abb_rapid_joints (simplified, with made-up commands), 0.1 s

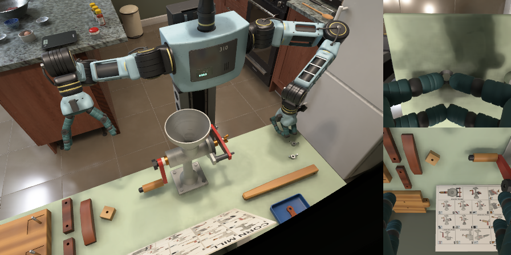R joints 115 122 -72 125 100 -99 -86, 301 -489 292, 50 0 -87, 0 100 0, 112, tips 19 -66 131, 19 66 131, -19 66 131, -19 -66 131. L joints 91 68 -113 132 -105 73 66, 343 224 8, 0 0 -100, 100 0 0, 5, tips 19 10 110, 19 -11 110, -19 -7 108, -19 6 108. Torso joints 702. Base. Camera 835 -348 832, -62 21 -76, 37 93 -5
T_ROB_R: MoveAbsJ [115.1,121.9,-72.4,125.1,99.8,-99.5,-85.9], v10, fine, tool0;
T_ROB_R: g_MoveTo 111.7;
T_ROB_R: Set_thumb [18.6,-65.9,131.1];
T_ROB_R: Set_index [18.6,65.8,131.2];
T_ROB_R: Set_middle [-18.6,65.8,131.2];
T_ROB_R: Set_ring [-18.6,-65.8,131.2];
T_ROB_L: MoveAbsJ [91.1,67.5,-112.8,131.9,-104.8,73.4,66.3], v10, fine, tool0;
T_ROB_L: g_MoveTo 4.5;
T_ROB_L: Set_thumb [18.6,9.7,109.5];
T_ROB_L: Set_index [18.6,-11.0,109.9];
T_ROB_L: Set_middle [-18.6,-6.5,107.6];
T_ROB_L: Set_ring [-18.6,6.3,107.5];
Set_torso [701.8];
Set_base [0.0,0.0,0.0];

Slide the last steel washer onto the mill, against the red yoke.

T_ROB_R: Set_thumb [18.6,-65.8,131.2];
T_ROB_R: Set_index [18.6,65.7,131.2];
T_ROB_R: Set_middle [-18.6,65.7,131.2];
T_ROB_R: Set_ring [-18.6,-65.7,131.2];
T_ROB_L: MoveAbsJ [94.9,70.6,-106.9,132.9,-93.9,73.4,61.7], v300, fine, tool0;
T_ROB_L: g_MoveTo 0.0;
T_ROB_L: Set_thumb [18.6,7.2,107.7];
T_ROB_L: Set_index [18.6,-5.6,106.6];
T_ROB_L: Set_middle [-18.6,-5.7,107.0];
T_ROB_L: Set_ring [-18.6,5.5,106.9];
Set_base [0.0,0.1,0.0];
